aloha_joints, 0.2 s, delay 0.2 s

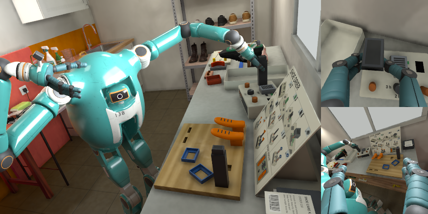R joints 37 67 48 137 -63 85 -53, 294 -226 445, 54 76 -37, 68 -65 -34, 126, tips 0 -75 146, 12 74 147, -12 74 147. L joints 60 101 -58 90 -110 57 -33, 510 642 178, 44 41 -80, 64 -77 -4, 24, tips 0 19 144, 12 -21 146, -12 -22 145. Torso joints 469. Base. Camera 1030 -527 644, -69 57 -44, 70 69 -20
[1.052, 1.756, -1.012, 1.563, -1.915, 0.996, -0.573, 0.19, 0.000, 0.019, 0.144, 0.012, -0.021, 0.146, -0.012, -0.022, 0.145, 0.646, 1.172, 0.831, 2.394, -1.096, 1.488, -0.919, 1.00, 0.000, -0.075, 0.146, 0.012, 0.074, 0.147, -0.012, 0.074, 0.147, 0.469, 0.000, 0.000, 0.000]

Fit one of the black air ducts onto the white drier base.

[1.038, 1.740, -1.023, 1.550, -1.915, 0.977, -0.572, 0.07, 0.000, -0.006, 0.131, 0.012, 0.001, 0.138, -0.012, -0.001, 0.139, 0.653, 1.180, 0.825, 2.393, -1.097, 1.482, -0.916, 1.00, 0.000, -0.075, 0.146, 0.012, 0.074, 0.147, -0.012, 0.074, 0.147, 0.468, 0.000, 0.000, 0.000]
